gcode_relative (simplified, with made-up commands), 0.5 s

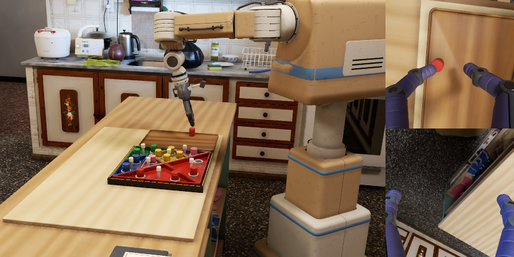R 400 -89 1172, 0 0 -100, 0 100 0, 126, tips 0 -74 146, 0 74 147. L 370 325 924, -14 -26 -96, -89 46 0, 36, tips 0 27 146, 0 -26 147. Base. Camera -1087 1093 1430, 84 -45 -31, -46 -89 3

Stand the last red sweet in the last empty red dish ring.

T1 G91 G1 X-0.3 Y0.2 Z0.3
T2 G91 G1 X15.3 Y-7.7 Z-15.2 A-0.3 B0.4 C0.5 S36.9
